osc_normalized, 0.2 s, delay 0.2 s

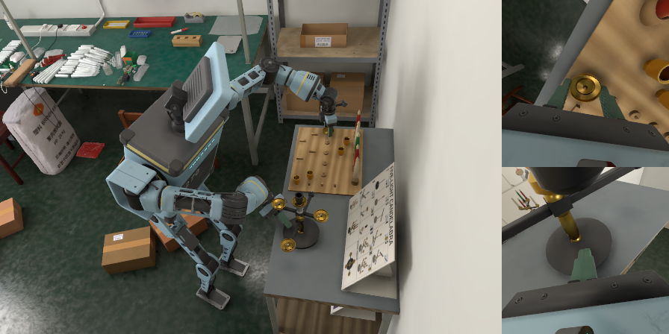R 463 49 32, 81 -24 -53, -29 -96 -1, 0. L 395 638 30, 0 0 -100, 64 -77 0, 53. Base. Camera 950 -772 1445, -41 54 -73, 86 49 -12

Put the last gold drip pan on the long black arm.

[0.000, 0.000, 0.000, 0.000, 0.000, 0.000, 1.00, 0.008, -0.032, 0.054, 0.000, 0.000, 0.000, 0.23, 0.000, 0.000, 0.000]
